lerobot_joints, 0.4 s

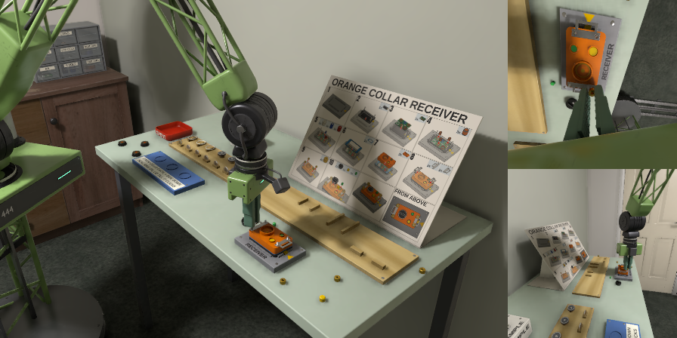R joints -1 38 111 0 31 -170, 798 9 869, 0 0 -100, -16 -99 0, 10. Torso joints 589. Camera 1069 -729 1410, -30 84 -46, 94 33 -1
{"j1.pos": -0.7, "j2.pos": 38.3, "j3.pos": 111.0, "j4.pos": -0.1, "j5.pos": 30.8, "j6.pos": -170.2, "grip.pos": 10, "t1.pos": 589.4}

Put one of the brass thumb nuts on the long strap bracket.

{"j1.pos": -0.7, "j2.pos": 38.9, "j3.pos": 111.2, "j4.pos": -0.2, "j5.pos": 30.1, "j6.pos": -170.2, "grip.pos": 0, "t1.pos": 589.4}
